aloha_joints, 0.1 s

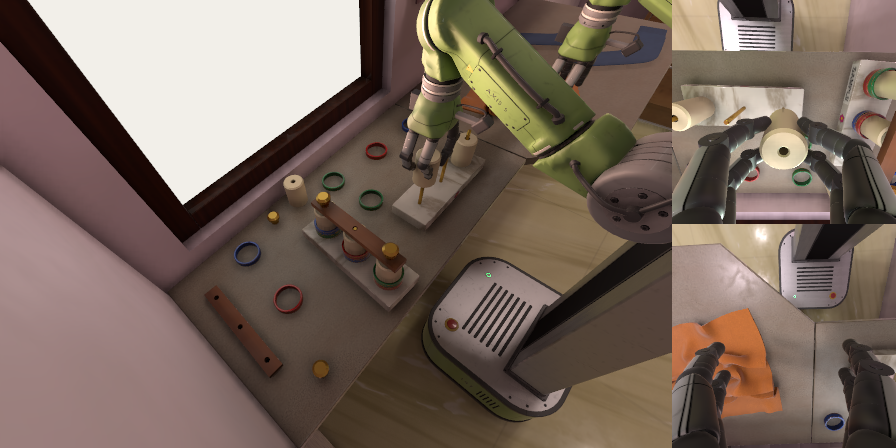R joints 2 -63 52 123 121 147 29, 232 -202 138, 0 0 -100, 0 100 0, 126, tips 18 -74 147, 18 74 147, -18 74 147, -18 -74 147. L joints -5 -51 71 96 113 156 28, 327 177 153, 0 0 -100, -1 100 0, 27, tips 19 21 146, 18 -22 146, -18 -21 146, -18 20 145. Torso joints 770. Base. Camera 111 602 603, 45 -37 -81, -72 -69 -9
[-0.088, -0.899, 1.234, 1.683, 1.967, 2.725, 0.493, 0.21, 0.019, 0.021, 0.146, 0.018, -0.022, 0.146, -0.018, -0.021, 0.146, -0.018, 0.020, 0.145, 0.031, -1.094, 0.914, 2.139, 2.106, 2.565, 0.504, 1.00, 0.018, -0.074, 0.147, 0.018, 0.074, 0.147, -0.018, 0.074, 0.147, -0.018, -0.074, 0.147, 0.770, 0.000, 0.000, 0.000]

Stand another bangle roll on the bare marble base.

[-0.088, -0.777, 0.989, 1.757, 2.079, 2.594, 0.605, 0.10, 0.018, 0.010, 0.142, 0.020, -0.006, 0.141, -0.016, -0.007, 0.141, -0.016, 0.008, 0.141, 0.031, -1.094, 0.914, 2.139, 2.106, 2.565, 0.504, 1.00, 0.018, -0.074, 0.147, 0.018, 0.074, 0.147, -0.018, 0.074, 0.147, -0.018, -0.074, 0.147, 0.770, 0.000, 0.000, 0.000]
